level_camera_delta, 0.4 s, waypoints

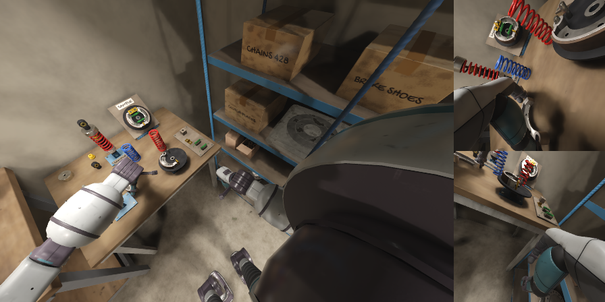R -16 801 343, -1 100 1, -51 -1 86, 19, tips 21 30 153, 23 85 155, 9 54 93. L -500 739 322, -35 89 -27, 49 -7 -87, 119, tips 21 14 152, 30 -130 153, 6 -131 155. Base. Camera 1507, 0 82 57, 100 0 0

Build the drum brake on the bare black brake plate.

R500500500500498500501t500500500i501500500m500500500 L500500500500500500488t500490502i500509501m500505500 B500500500
